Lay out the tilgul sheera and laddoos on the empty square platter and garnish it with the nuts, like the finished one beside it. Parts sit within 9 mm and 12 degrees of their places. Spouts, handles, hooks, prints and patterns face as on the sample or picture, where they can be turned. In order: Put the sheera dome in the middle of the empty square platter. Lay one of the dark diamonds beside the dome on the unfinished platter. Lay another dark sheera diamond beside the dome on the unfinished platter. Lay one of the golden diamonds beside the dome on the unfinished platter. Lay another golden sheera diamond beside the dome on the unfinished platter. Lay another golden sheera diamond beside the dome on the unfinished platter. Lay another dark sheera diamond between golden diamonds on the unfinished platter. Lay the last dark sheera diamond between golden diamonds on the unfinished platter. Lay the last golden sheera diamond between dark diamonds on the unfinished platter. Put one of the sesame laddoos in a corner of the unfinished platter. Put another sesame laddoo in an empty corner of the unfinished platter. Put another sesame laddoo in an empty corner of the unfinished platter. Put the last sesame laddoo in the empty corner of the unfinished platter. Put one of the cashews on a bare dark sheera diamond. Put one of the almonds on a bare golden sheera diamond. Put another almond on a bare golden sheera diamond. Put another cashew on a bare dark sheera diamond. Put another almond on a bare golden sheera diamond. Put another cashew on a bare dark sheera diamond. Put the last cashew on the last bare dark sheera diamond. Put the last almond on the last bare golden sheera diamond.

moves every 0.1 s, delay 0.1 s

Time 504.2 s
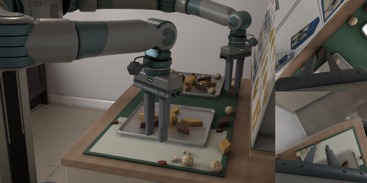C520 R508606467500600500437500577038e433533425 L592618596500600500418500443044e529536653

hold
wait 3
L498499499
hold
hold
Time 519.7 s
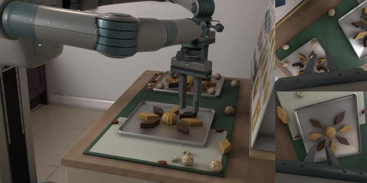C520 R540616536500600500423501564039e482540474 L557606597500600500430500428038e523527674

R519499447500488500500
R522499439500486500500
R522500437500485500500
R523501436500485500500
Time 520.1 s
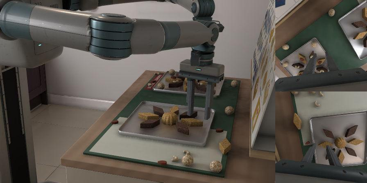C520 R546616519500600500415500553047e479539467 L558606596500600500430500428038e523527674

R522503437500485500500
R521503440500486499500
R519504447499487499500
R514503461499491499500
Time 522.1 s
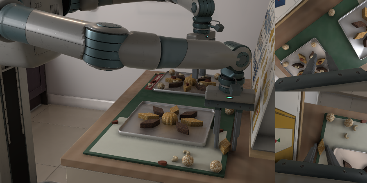C520 R559624485500600500404500528038e476544464 L557606596500600500430500428038e523527674

hold
R498498500500500500497
hold
R498499499500500500497
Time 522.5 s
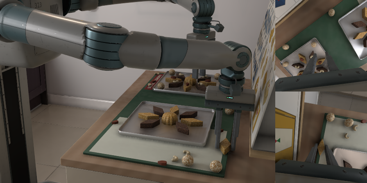C520 R559624485500600500404500528032e476544464 L558606596500600500430500428038e523527674

R499499499
hold
hold
hold
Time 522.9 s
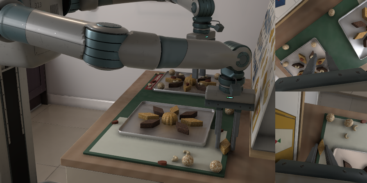C520 R559624485500600500404500528031e476544464 L557606596500600500430500428038e523527674

hold
R498499501
hold
R498500501
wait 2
R495492502
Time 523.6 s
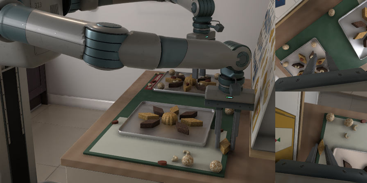C520 R559624485500600500404500528031e476544464 L557606596500600500430500428038e523527674

R489484506
R476475514500501500500
R463474522
R452480529500502500500
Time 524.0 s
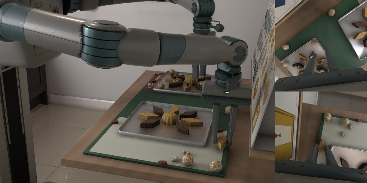C520 R555620488500600500404500528031e474542461 L558606596500600500430500428038e523527674

R446489532
R443496534501502500500
R443499534
R445500533501502501500
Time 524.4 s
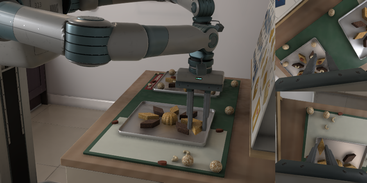C520 R538615499501600500405501530031e467539451 L557606596500600500430500428038e523527674

R449500530e493499492
R461502523
R474505515500501501500
R487510508
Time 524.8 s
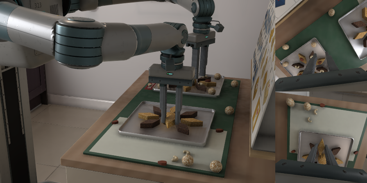C520 R520615510501600500405501532031e463538447 L557606596500600500430500428038e523527674

R494512503
R498509501
hold
hold
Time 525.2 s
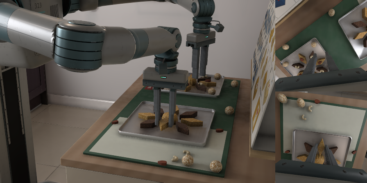C520 R517619512500600500405500533031e463541447 L558606596500600500430500428038e523527674

hold
R499504500
R499508500
R499510500
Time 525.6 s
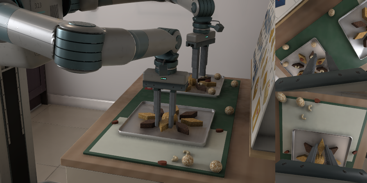C520 R517620512500600500405500533031e463541447 L557606596500600500430500428038e523527674

R500507500
R500504500
R499502500500500500509
hold
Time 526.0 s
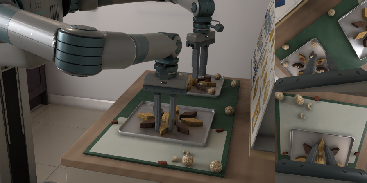C520 R517623512500600500405500533031e464543447 L557606596500600500430500428038e523527674

hold
R499499499
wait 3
R499491500
R499483500
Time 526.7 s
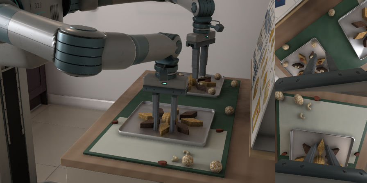C520 R517623512500600500405500533040e463543447 L557606596500600500430500428038e523527674

R499475500
R500473497500499500500
R505480489500495500500e497485496
R511489478500491500506e495492495
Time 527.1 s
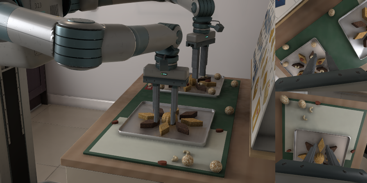C520 R518615511500600500405500532040e463539447 L557606596500600500430500428038e523527674

R518496465500486500500e492497492
R523499454500482500500e490501490
R527500447500479500500e491500491
R528499445500477499500e492499492
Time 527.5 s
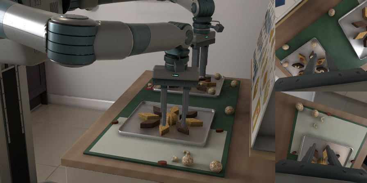C520 R524613498500600500401500514046e460537444 L557606596500600500430500428038e524526674

R528499445500477499500
R528500445499477499500
R529501445499477499500
R528502446499477499500
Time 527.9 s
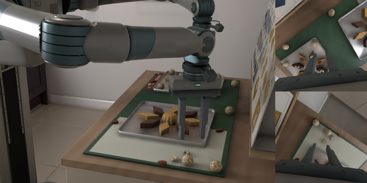C520 R535613478500600501401500485046e458536441 L557606596500600500430500428038e523526674

R527503448499479499500
R524503453499481499500
R517502466499486499500
R510501480499491500500
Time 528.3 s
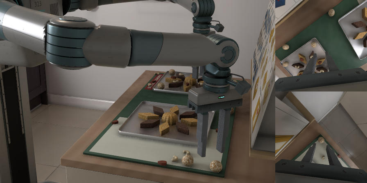C520 R544615460500600501408500461046e460538443 L557606596500600500430500428038e523526674

R504500492
R501500497
hold
R499499500500500499500
hold
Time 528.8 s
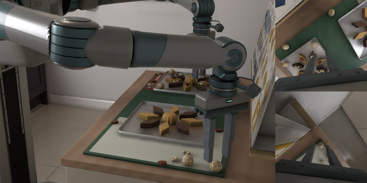C520 R546615456500600500410500456046e462538445 L557606596500600500430500428038e523526674

hold
R499507502
R499514502
R498518502
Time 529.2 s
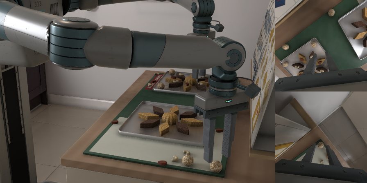C520 R546616456500600500410500456046e461538445 L557606596500600500430500428038e523526674

R498516501500499500497
R499511501
R499506501500500500497
hold
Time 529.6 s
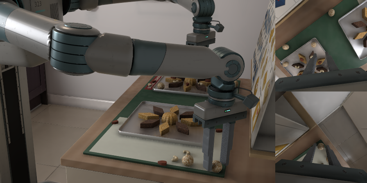C520 R546622457500600500411500455043e462542445 L557606596500600500430500428038e523526674

R499500500500500500497
hold
R499499500500500500497
hold
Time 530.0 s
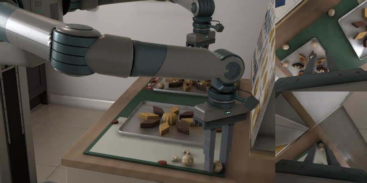C520 R546623457500600500411500455037e462542446 L557606596500600500430500428038e523526674

R499499500500500500497
hold
R498495503500500500497
R497488508
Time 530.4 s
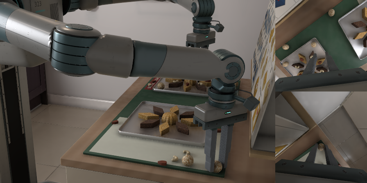C520 R546623456500600500411500455031e462542446 L557606596500600500430500428038e523526674

R495481520
R492478537
R489482553
R488489563
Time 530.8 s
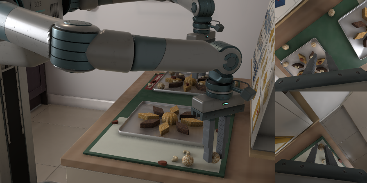C520 R545618463500600500410500456030e462539445 L557606596500600500430500428038e523526674

R487496566500500500500
R487498565
R488500555e514499516
R491501539
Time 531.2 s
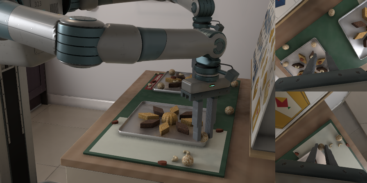C520 R541615486500600499410500456030e465538448 L557606596500600500430500428038e523526674

R495503522
R497506509
R498507503
hold
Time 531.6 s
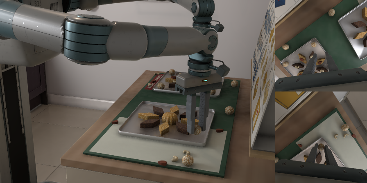C520 R539616497500600500410500455030e468538451 L557606596500600500430500428038e524526674

hold
hold
R499504499
R500509498
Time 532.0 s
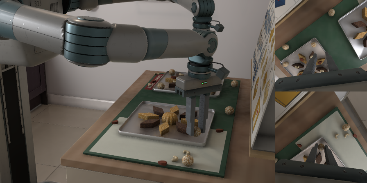C520 R539618497500600500410500455030e468539452 L557606596500600500430500428038e524526674

R500511498
R500508499
R499504500
R499501500500500500505
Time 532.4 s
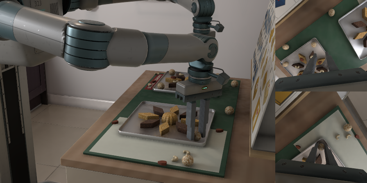C520 R540622496500600500410500455030e468541452 L558606596500600500430500428038e523526674

hold
hold
hold
R499492500
R499484500
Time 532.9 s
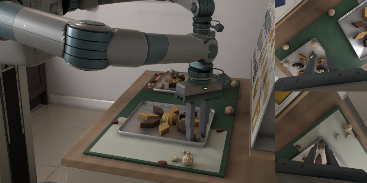C520 R539622496500600500410500455035e468541452 L557606596500600500430500428038e523526674

R499477499
R497476496
R494483486
R490491472500500500512
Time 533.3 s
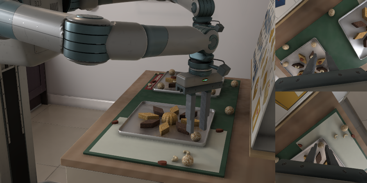C520 R539615496500600500410500456035e467538451 L557606596500600500430500428038e523526674

R485498454
R481500440
R479503435
R480504440500501500500
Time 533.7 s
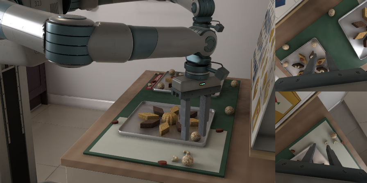C520 R534614479500600500410500456047e459537443 L558606596500600500430500428038e523526674

R485504456
R491503473
R496502488
hold
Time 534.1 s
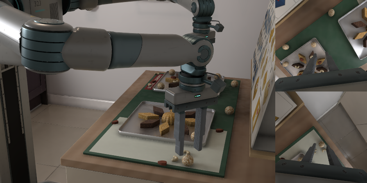C520 R529615464500600500410500456047e450538435 L557606596500600500430500428038e523526674

hold
hold
R498506500500499500500
R498513501
R499517501
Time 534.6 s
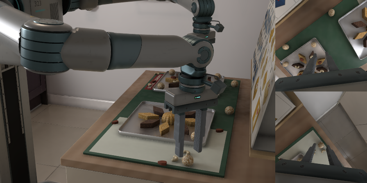C520 R529616463500600500410500456047e449538434 L557606596500600500430500428038e524526674

R499515501500500499497
R499510500
R499506500500500500497
hold
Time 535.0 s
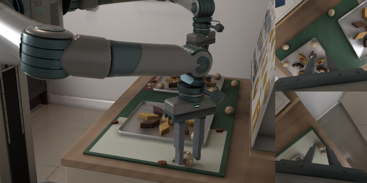C520 R529622463500600500410500456044e449541434 L558606596500600500430500428038e523526674

R499500501500500500497
hold
R499499500500500500497
hold
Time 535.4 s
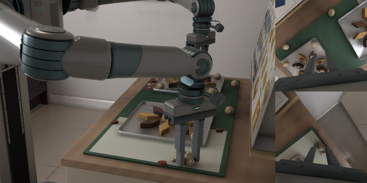C520 R529623464500600500410500455038e449541435 L557606596500600500430500428038e524526674

R499499500500500500497
hold
R499499501500500499497
R499495501
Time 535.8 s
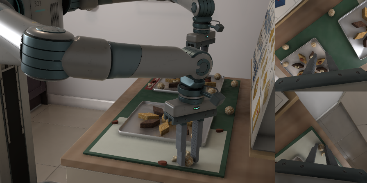C520 R529623463500600500410500455032e449541435 L557606596500600500430500428038e524526674

R499487501500500500500
R495479505e501489500
R489475513500500500497e499485498
R479478524
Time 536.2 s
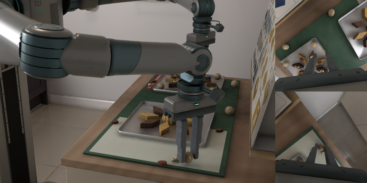C520 R528619464500600500410500456030e449540434 L557606596500600500430500428038e524526674

R469486537
R462494546
R458498551
R457499552
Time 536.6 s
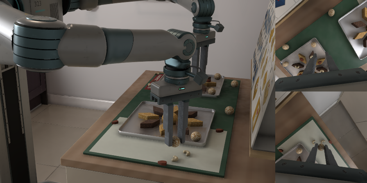C520 R519614476501600500410501455029e446536432 L557606596500600500430500428038e523526674

R456500553
R456500554
R456500554e514502511
R459501550e515502511
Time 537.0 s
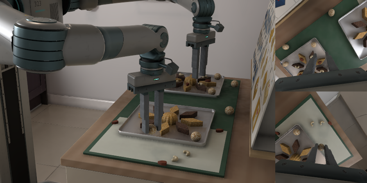C520 R504614495501600500410501456029e447537433 L557606596500600500430500428038e523526674

R464503543
R473507532
R484510519
R492510509
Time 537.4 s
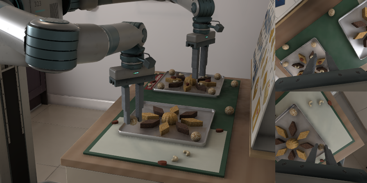C520 R492615511501600500410501456029e452538436 L557606596500600500430500428038e524526674

R497507503
hold
hold
hold
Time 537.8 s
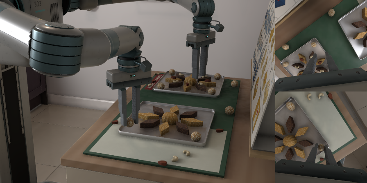C520 R490618513500600500410500456029e453540438 L557606596500600500430500428038e524526674

hold
hold
hold
R500499500
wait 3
R499504500
R498508500
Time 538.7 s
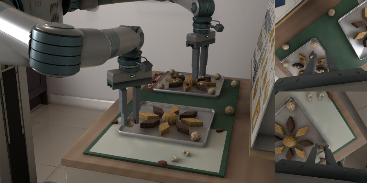C520 R490618513500600500410500456029e453540438 L557606596500600500430500428038e524526674

R498510500
R498508500
R499505500
R499502500500500500506
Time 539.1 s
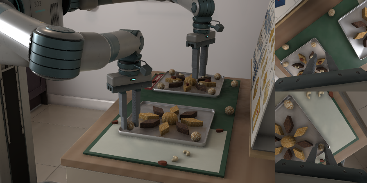C520 R490621513500600500410500456029e453542438 L557606596500600500430500428038e524526674

hold
hold
hold
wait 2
R500491496500501500500 L503500503500501500500
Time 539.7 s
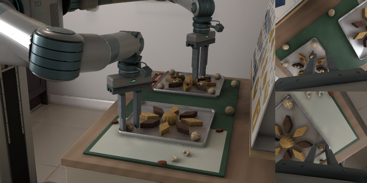C520 R490622513500600500410500456035e453543438 L557606596500600500430500428038e524526674

R502481490500503500500 L509502506500503500508
R506468476500507500500 L523505515500506500500
R510460463500510500500 L537507523500509500500
R514461452500513500500 L549509530500511500500
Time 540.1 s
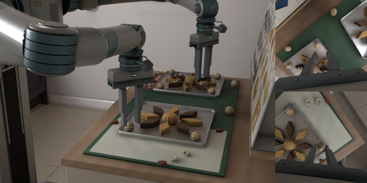C520 R492614508500600500408500460035e451539436 L563607599500600500427500432046e523527674

R515469446500515500500e470481479 L554510534500512499500e504508492
R515482444500516500500e472488482 L557511536500513499500
R516492443500516500500e473494484 L557511536500513499500
R515501446500515500500e479501488 L554511534500512499500
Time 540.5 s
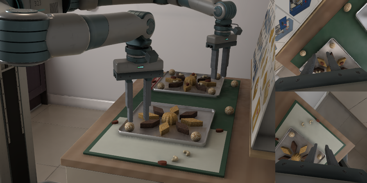C520 R497604489500600501402500478035e439532428 L583611611499600500417499444046e524530673

R514504451499513500500e484503491 L549510531500511498500
R510504465499510500500e491502495 L537506522500508498500
R505503478499506499500 L522505514501506498500
L510502506
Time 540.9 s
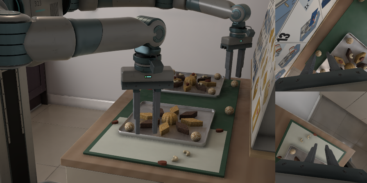C520 R502606472499600501400500493035e432532424 L599615621499600499411499454046e527534666

R500500496
hold
hold
hold
R499499501
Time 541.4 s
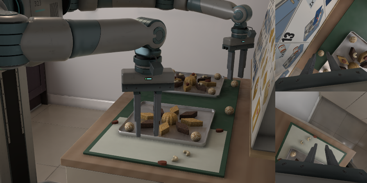C520 R502606471500600500400500494035e431532424 L601615622500600500410500456046e527535664

hold
R498499502 L499498501
hold
R499499501
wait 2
L499507500
